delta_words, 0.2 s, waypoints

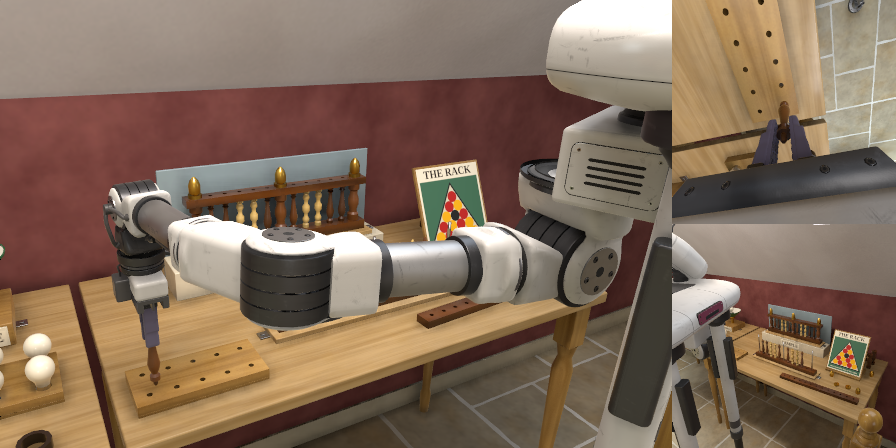R -285 501 771, 0 100 0, 49 1 -87, 16. Base. Camera 635, 1 36 93, 100 -3 0

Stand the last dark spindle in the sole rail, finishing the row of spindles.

R right 41 up 20 away 34 tipaway 0 close 16 B500500500
